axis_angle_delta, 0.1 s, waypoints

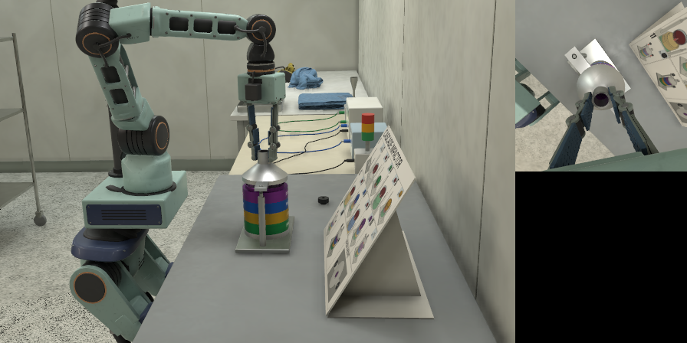R 363 -162 1073, 0 -1 -100, 92 -39 1, 31. Base. Camera 501 -1590 1442, -10 95 -28, 99 10 -4

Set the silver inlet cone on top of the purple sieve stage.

position: 0.0 0.0 -0.2; rotation: 0.04 -0.18 -0.98 0.5; gripper: 2.2
base: 0.0 0.0 0.0
